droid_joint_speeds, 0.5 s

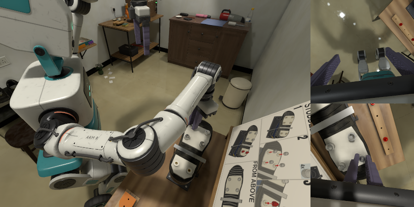R joints 115 41 -104 75 -72 97 28, 536 -283 169, 0 0 -100, -9 100 0, 18. L joints 154 4 -134 58 -22 104 -143, 433 81 387, 0 0 -100, 0 -100 0, 128. Torso joints 207. Base. Camera 251 -575 660, 25 67 -70, 93 -36 0

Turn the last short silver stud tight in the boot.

[0.09, -0.02, -0.16, 0.00, 0.10, -0.07, 2.04, 0.92, 0.00, 0.00, 0.00, 0.00, 0.00, 0.00, 0.00, 0.00, -0.001, 0.000, 0.000, 0.000]
